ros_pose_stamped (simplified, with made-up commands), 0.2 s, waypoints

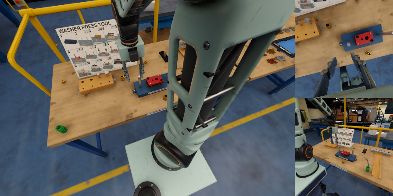R 391 31 186, 0 -1 -100, 0 -100 1, 56. Base. Camera -15 111 625, 50 -18 -85, -34 -94 0
pose: {position: {x: 0.3905, y: 0.0314, z: 0.1856}, orientation: {x: 1.000, y: 0.000, z: -0.001, w: 0.004}}
gripper: {position: 0.0561}
base: {forward: 0.0000, left: 0.0000, turn_left: 0.000}

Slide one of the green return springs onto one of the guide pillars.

pose: {position: {x: 0.3742, y: 0.1330, z: 0.1856}, orientation: {x: 1.000, y: 0.001, z: -0.001, w: 0.000}}
base: {forward: -0.0003, left: 0.0002, turn_left: 0.000}
